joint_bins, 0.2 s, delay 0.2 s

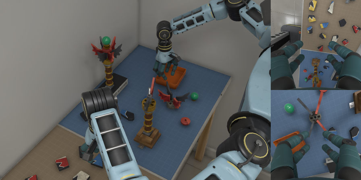R joints 99 46 -125 81 -73 69 138, 505 -299 177, -12 2 -99, 34 94 -2, 29, tips 18 -23 131, 19 23 131, -19 23 131, -19 -23 131. L joints 112 78 -98 117 -80 99 48, 402 329 371, 0 0 -100, 99 15 0, 56, tips 18 36 131, 19 -36 131, -19 -36 131, -19 36 131. Torso joints 784. Base. Camera 75 723 1107, 37 -63 -68, -87 -50 0

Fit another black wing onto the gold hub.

125 129 128 128 124 123 136 66 128 128 128 128 128 128 128 128 128 128 128 128 128 128 128 128 128 128 128 128 128 128 128 128 128 128 128 128 128 128 128 128 128 128 128 128
